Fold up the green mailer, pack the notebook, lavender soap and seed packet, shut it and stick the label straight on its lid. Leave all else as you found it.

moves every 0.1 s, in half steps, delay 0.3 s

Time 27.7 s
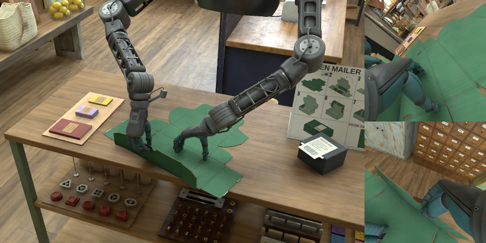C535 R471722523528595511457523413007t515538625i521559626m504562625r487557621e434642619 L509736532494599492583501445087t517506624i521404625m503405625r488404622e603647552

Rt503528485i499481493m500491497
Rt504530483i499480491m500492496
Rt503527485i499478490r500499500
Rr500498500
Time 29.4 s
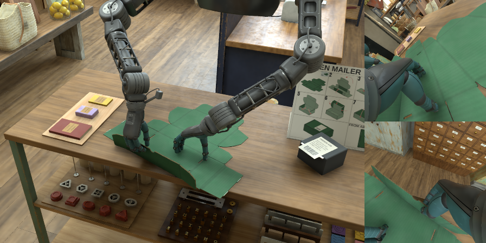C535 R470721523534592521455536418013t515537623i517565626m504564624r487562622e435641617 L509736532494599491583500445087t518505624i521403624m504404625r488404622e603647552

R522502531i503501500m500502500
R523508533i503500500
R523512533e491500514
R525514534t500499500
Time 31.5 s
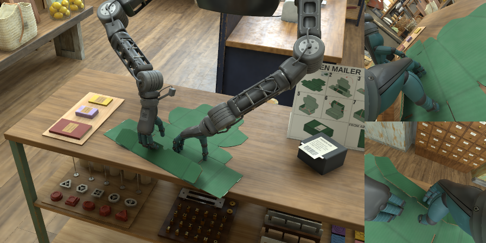C535 R480726537533592522455536418039t515519624i521574625m504573623r487575622e432643623 L508735532494599492583500444087t520506624i523403625m504405625r488404622e603648552

Ri500505501m500502507
Ri500507501m500504507
Rm500506508
Ri500508502
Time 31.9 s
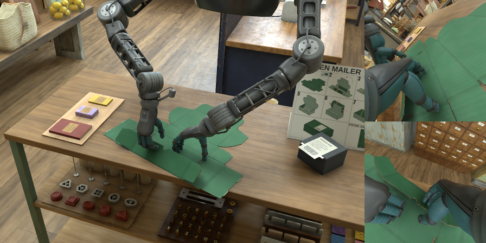C535 R480727536533592521454535418035t515519624i521570624m504568622r487575622e433644623 L508735531494599492583501444087t520506624i524403625m504405625r488404622e603648552

Ri500506501m501507508
Ri500500501
Ri500497499m501508508
hold
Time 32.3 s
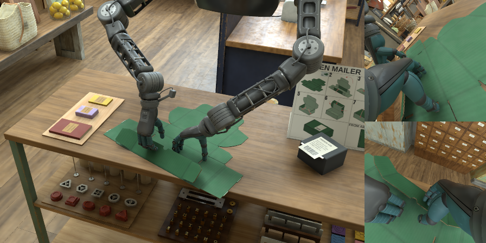C535 R480727536532592521454534418038t515519624i521576625m504568622r487575622e433644623 L508736531494599492583500444087t520506624i524403625m504405625r488404622e603648552

Ri500495499m500509508
R512508516502500499500m500510509 L512508516502500499500
Ri500496500m500511509r500499500
Ri500499500
Ri500501500m501506502
hold
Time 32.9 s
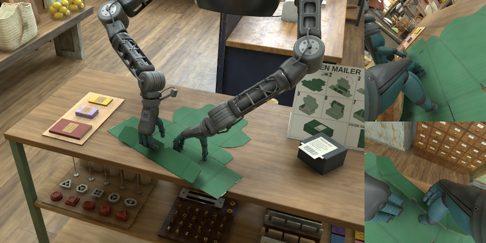C535 R480726537530593520454533417040t515519624i521574625m504574628r487575622e432644623 L509736533494600493583501444086t514505624i522404625m504405625r488404622e603648552

Rt500505500i500496500m500496499r500495500
R504510507506502495500m500493498 L504512505
R502504509508506491500r500495500 L504516505
R501500510509508489500t500504500i500496500m500493498r500497500 L504520505
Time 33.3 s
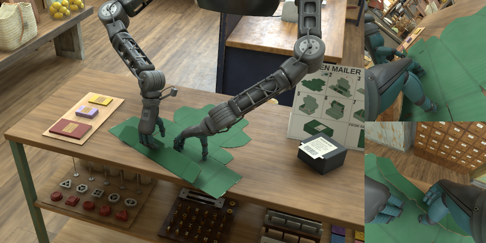C535 R480726537531593521454534418040t515519624i521574625m504574628r488574621e432644623 L509735533494600493583501444086t514505624i521404625m504405625r488404622e603648552

R498496507509506492500i500498500m500494498 L504524505
R496496501508504493500t501513497i500493498m500491497
R490494495506504495500t502523493i499488497m500489497
R486492491t502522493i499488497m500491497
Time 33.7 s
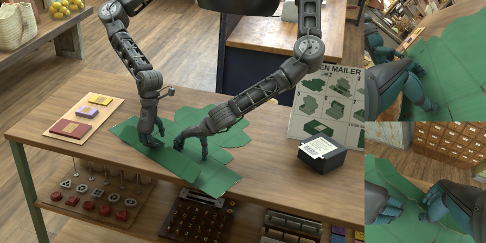C535 R480725538536590523453540421030t515525624i521568625m504571627r488568621e432644623 L509736533494600493583501444086t515505624i522404625m504405625r488404622e603648552

R485492486t499491503i500504502m500502501
R484494485i501509503m500506502
R481496482t499480505m500506502
R481498482t500491502
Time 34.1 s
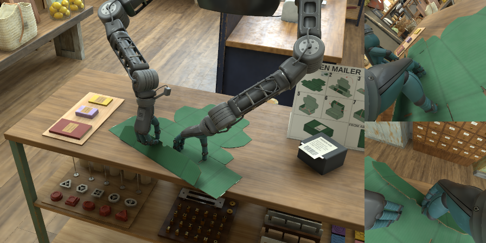C535 R478723536539588526452543424000t516545619i520557623m504561623r488568621e432643622 L509736533494600493583501444086t515505624i522404625m504405625r488404622e603648553

R483500483t500498500
R484502485i500501500
R484504485
R484506485t500501500
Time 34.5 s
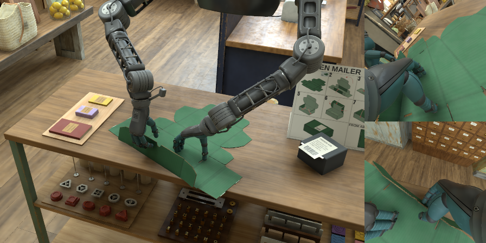C535 R474722531539588526452544424027t515525625i521566626m504567625r488568621e433642620 L509736533494600493583501444086t515506624i522404625m504405625r488404622e603648553

R484506488
R492504494
hold
hold
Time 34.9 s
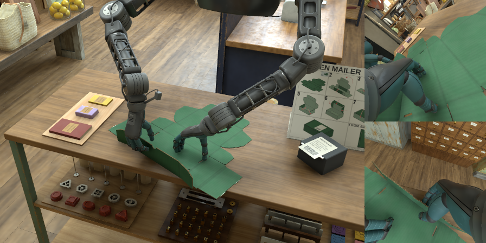C535 R471723528539588526452544424026t515526625i521567626m504567625r488568621e435642618 L509736533494600493583501444086t515505624i522404625m504405625r488404622e603648553

hold
hold
R498502504
R497504505
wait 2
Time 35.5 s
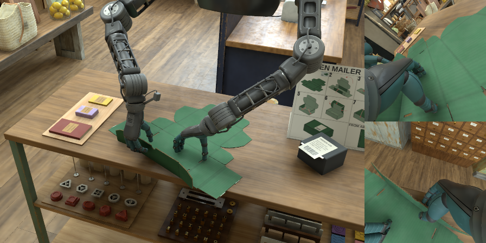C535 R471723527539588526452543424026t515527625i521567626m504567625r488568621e435642617 L509736533494600493583501444086t515506624i522404625m504405625r488404622e603648553

hold
R497500508488504508500t500506500i500494500m500495500r500495500
R495500512475508517500e475494532
R495502518472508519500t500506500i500494500m500495500r500495500
R495500515472508519500t500505500i500494500m500495500r500495500
